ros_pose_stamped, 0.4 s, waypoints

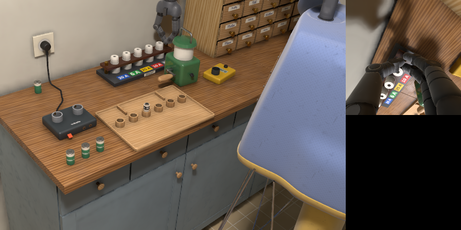R 761 -321 960, 0 1 -100, -98 -20 0, 0, tips 0 -8 176, 15 8 178, -15 7 178. Camera -201 1221 1817, 41 -71 -57, -83 -55 9
pose: {position: {x: 0.7614, y: -0.3213, z: 0.9597}, orientation: {x: -0.775, y: 0.632, z: 0.001, w: 0.004}}
gripper: {position: 0.0000}
thumb: {thumb_x: 0.0000, thumb_y: -0.0084, thumb_z: 0.1765}
index: {index_x: 0.0152, index_y: 0.0083, index_z: 0.1779}
middle: {middle_x: -0.0152, middle_y: 0.0074, middle_z: 0.1781}

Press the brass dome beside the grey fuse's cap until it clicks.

pose: {position: {x: 0.7605, y: -0.3212, z: 0.9571}, orientation: {x: -0.775, y: 0.632, z: 0.001, w: 0.004}}
thumb: {thumb_x: 0.0000, thumb_y: 0.0210, thumb_z: 0.1582}
index: {index_x: 0.0152, index_y: -0.0151, index_z: 0.1652}
middle: {middle_x: -0.0152, middle_y: -0.0166, middle_z: 0.1653}
